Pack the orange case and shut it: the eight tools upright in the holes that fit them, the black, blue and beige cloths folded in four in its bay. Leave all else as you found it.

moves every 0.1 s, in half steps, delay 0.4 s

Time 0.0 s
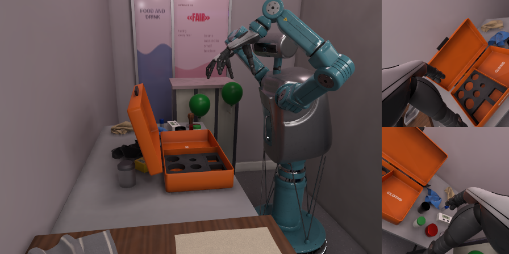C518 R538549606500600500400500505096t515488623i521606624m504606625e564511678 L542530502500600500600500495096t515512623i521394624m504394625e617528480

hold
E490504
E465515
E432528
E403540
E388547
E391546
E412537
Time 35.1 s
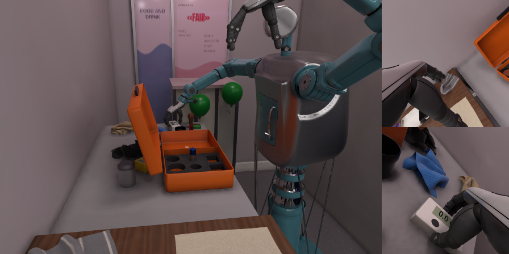C518 R476625647500600500406500466046t515517624i521579625m504579625e561546672 L540504426500600500599500515096t515512623i521394624m504394625e621499421

R501404496
R504410489
R509432465500502498500
R515456444501504496500
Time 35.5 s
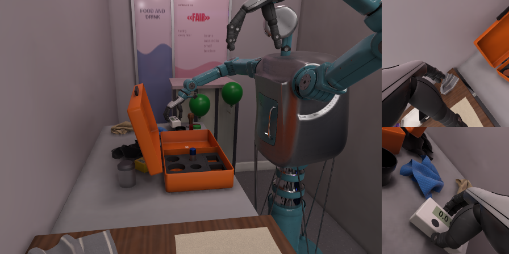C518 R476616646500600500406500466046t515517624i521578625m504579625e564544674 L540504426500600500599500515096t515512623i521394624m504394625e621499421

R521478420501504494500
R526490407501504494500
R527498403501504494500
R527498403500504492500
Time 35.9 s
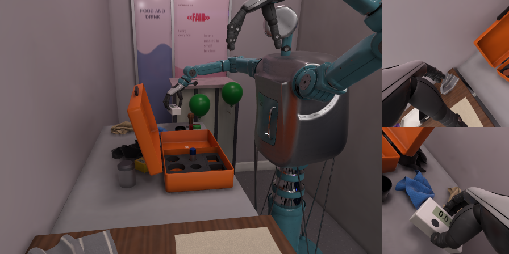C518 R477598643500600500406500467046t515517624i521578625m504579625e567541675 L540504426500600500599500515096t515512623i521394624m504394625e621499421

R529498400500504492500e454496483
R529498400501504494500
R527498401501502494500
R529500402500502492500
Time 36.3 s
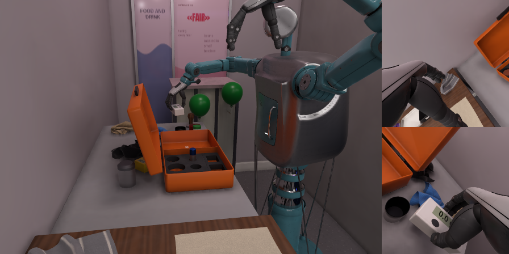C518 R482595625504600501405505470046t515517624i521578625m504579625e563541673 L540505426500600500599500515096t515512623i521394624m504394625e621499421

R529498402501504494500
R527498401501504494500
R527498401501504494500
R529498402501504494500e429496431
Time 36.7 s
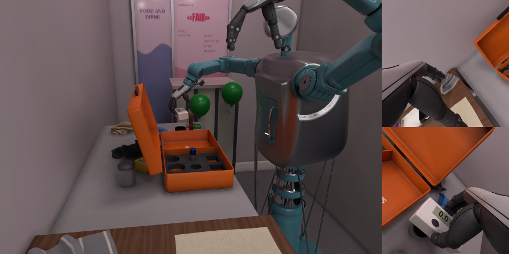C518 R489594604510600502404510473046t515517624i521578625m504579625e551541668 L540504426500600500599500515096t515512623i521394624m504394625e621499421

R529498402501504494500e431494422
R527498403503504493500e434496413
R527498401501504494500e441498408
R527498401501504494500e448498404
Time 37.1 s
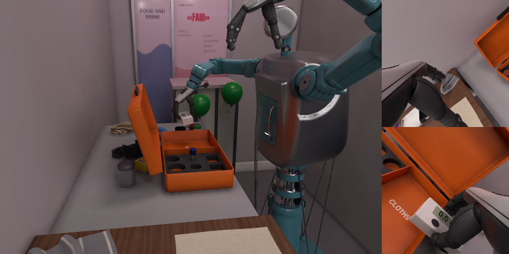C518 R495594583515599503404515476046t515517624i521578625m504579625e536542657 L540504426500600500599500515096t515512623i521394624m504394625e621499421

R529498402501504494500e456500401
R529498402501504494500e463500397
R527498403501502494500e471500398
R527498403501502494500e481500396
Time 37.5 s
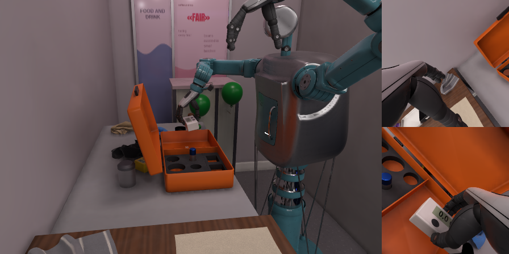C518 R501594562519598503404520479046t515517624i521578625m504579625e522541639 L540504426500600500599500515096t515512623i521394624m504394625e621499421

R529498402501504494500e489500394
R529498402501504494500e497500393
R527500403501504494500e504502397
R526504405501504496500e511504400
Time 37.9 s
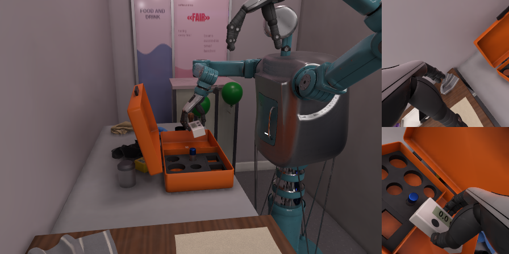C518 R507594541524597504405524482046t515517624i521578625m504579625e514541617 L540505425501600500599499515096t515512623i521394624m504394625e621499421

R526518407500502498500e518510405
R525530411500502498500
R523540420
R523546432498500500500t500519496i500487498
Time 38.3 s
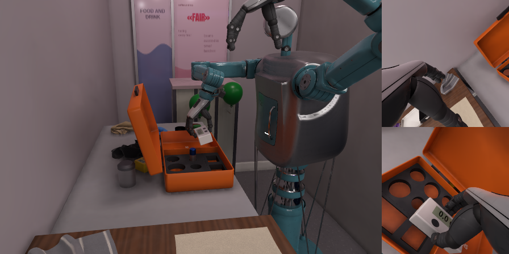C518 R514594520529596504406530485046t515517624i521578625m504579625e513541594 L540505425501600500599500515096t515512623i521394624m504394625e621499421

R520550455
R518550476
R514544489e512542489
R511536496e509538496
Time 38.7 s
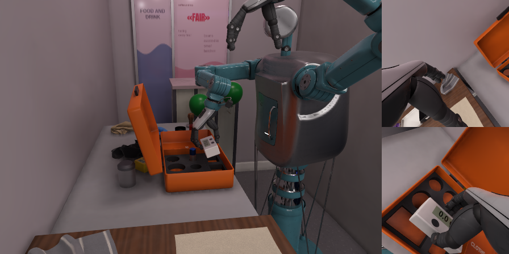C518 R519599501531595505406532487046t515517624i521578625m504579625e518545575 L540504425500600500599500515096t515512623i521394624m504394625e621499421

R506520499e504520499
R502506500
hold
hold
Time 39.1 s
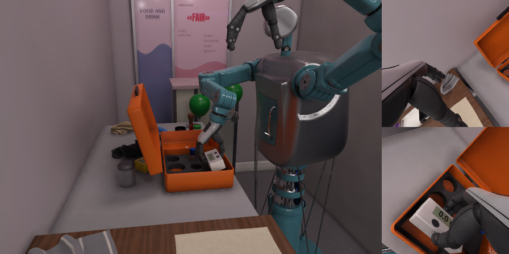C518 R523610494531595504406531486046t514517624i521578625m504579625e522552568 L540504426500600500599500515096t515512623i521394624m504394625e621499421

R500500502
R502502502
R505504503
R507506503
R507508503502498500500
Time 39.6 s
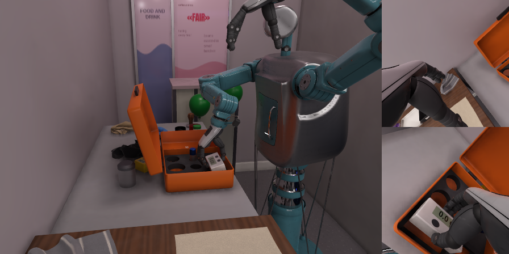C518 R524613494531595504406531486046t514517624i521578625m504579625e522555568 L540505426500600500599500515096t515512623i521394624m504394625e621499421

R504508501
R502508502e504516499
R502508502e504522501
R502508500e504520501
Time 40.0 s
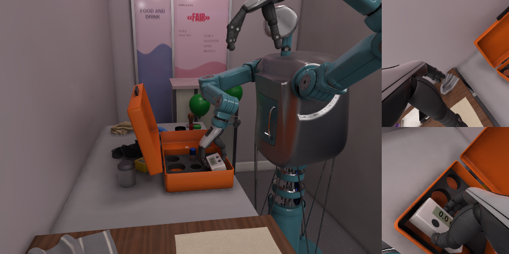C518 R525614494531595504406531486046t514517624i521578625m504579625e522555568 L540505426500600500599500515096t515512623i521394624m504394625e621499421

R502508500
R504508499
R504508501
R502508502
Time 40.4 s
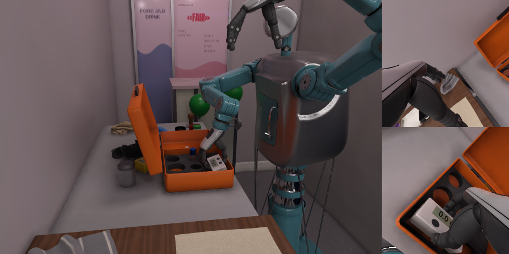C518 R526615494531595505406531486046t514517624i521578625m504579625e523558568 L540505425500600500599500515096t515512623i521394624m504394625e621499421

Rt502519497
R500502500
hold
hold
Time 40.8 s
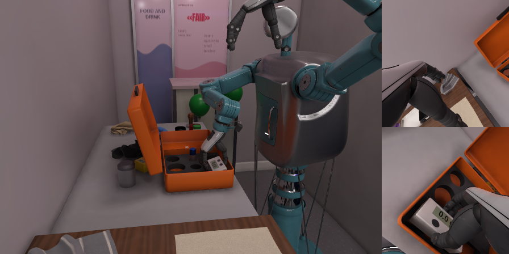C518 R526617494531595505406531486046t514517624i521578625m504579625e524560568 L540504426500600500599500515096t515512623i521394624m504394625e621499421

Rt501515498i500490499m500495499
Rt500505500i500497500m500498500
Rt500499500i500501500m500501500
Rt500499500
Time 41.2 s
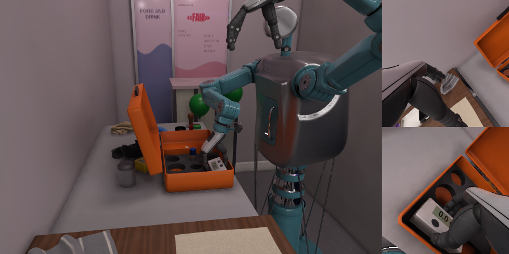C518 R527618494531595505406531486047t515517624i521578625m504579625e524561568 L540505426500600500599500515096t515512623i521394624m504394625e621499421

Rt500499500i500502500m500502500
Rt500498500i500503500m500503500
R498500500t500498500i500504500m500503500
Rm500501500
hold
